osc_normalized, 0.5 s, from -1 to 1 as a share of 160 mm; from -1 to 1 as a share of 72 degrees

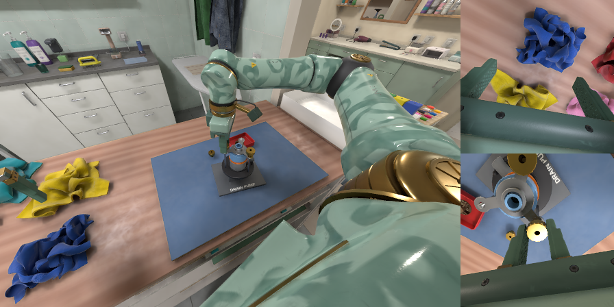R 416 -263 182, 0 0 -100, -64 77 0, 27. L 525 222 206, 0 0 -100, 0 100 0, 110. Base. Head -40 46. Camera 134 -51 510, 54 -44 -72, -64 -77 0

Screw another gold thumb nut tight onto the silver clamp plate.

[-0.005, 0.000, 0.009, 0.000, 0.000, 0.485, 0.24, 0.000, 0.000, 0.000, 0.000, 0.000, 0.000, -1.00, 0.000, 0.000, 0.000, 0.000, 0.000]
